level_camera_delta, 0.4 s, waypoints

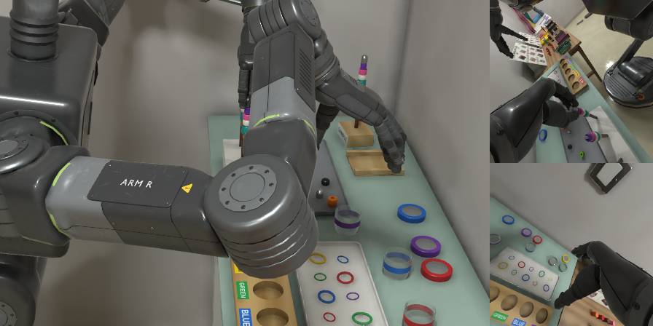R 165 529 987, 0 100 0, 100 0 7, 96, tips 15 -12 123, 21 106 124, 4 106 125, -13 107 122, -28 104 102. L 32 621 1367, 0 100 0, -1 0 100, 6, tips 15 -37 125, 24 -57 125, 6 -57 125, -10 -43 56, -22 -41 51. Base. Camera 1584, 2 48 88, 100 -4 0

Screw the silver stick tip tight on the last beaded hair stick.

R500500500500500500500 L499500500500475500506t500503500i500497500m500497500r500501500l501500500 B500500500
